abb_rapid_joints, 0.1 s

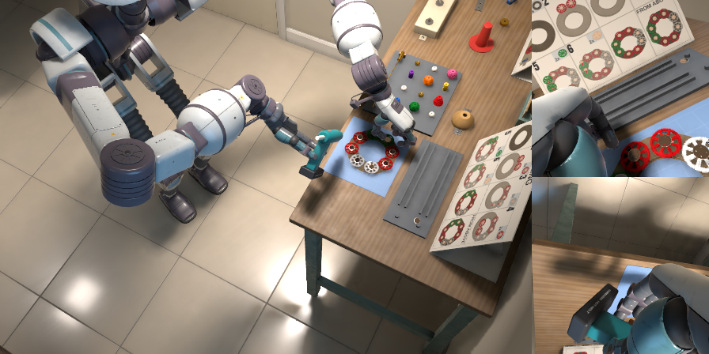R joints 132 17 -114 125 32 -69 -43, 671 126 176, 99 8 -11, -14 42 -90, 40, tips 29 49 154, 33 96 156, 5 122 153. L joints 78 65 -56 106 44 -62 63, 765 382 35, 4 -13 -99, -96 -28 -1, 21, tips 24 -29 133, 25 -87 135, 9 -54 93. Torso joints 391. Base. Camera 1204 -449 1476, -39 29 -88, 70 71 -8
T_ROB_R: MoveAbsJ [132.4,17.1,-114.4,124.5,32.3,-68.9,-42.6], vmax, fine, tool0;
T_ROB_R: g_MoveTo 39.9;
T_ROB_R: Set_thumb [29.4,48.7,153.7];
T_ROB_R: Set_index [33.2,96.5,155.6];
T_ROB_R: Set_middle [4.9,121.5,153.3];
T_ROB_L: MoveAbsJ [78.0,64.9,-56.5,106.3,44.0,-62.2,62.9], vmax, fine, tool0;
T_ROB_L: g_MoveTo 20.8;
T_ROB_L: Set_thumb [23.9,-29.2,133.1];
T_ROB_L: Set_index [25.1,-87.0,135.0];
T_ROB_L: Set_middle [8.5,-53.9,92.7];
Set_torso [390.8];
Set_base [0.0,0.0,0.0];

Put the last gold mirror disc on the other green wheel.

T_ROB_R: MoveAbsJ [132.3,17.1,-114.4,124.6,32.2,-68.9,-42.5], vmax, fine, tool0;
T_ROB_R: g_MoveTo 25.2;
T_ROB_R: Set_thumb [34.3,71.3,144.9];
T_ROB_R: Set_index [30.6,72.8,150.9];
T_ROB_R: Set_middle [4.8,121.9,153.7];
T_ROB_L: MoveAbsJ [81.7,58.5,-57.2,102.7,40.5,-68.5,61.6], vmax, fine, tool0;
T_ROB_L: g_MoveTo 21.1;
T_ROB_L: Set_thumb [24.0,-29.0,133.1];
T_ROB_L: Set_index [24.7,-87.0,134.9];
T_ROB_L: Set_middle [8.6,-54.0,92.8];
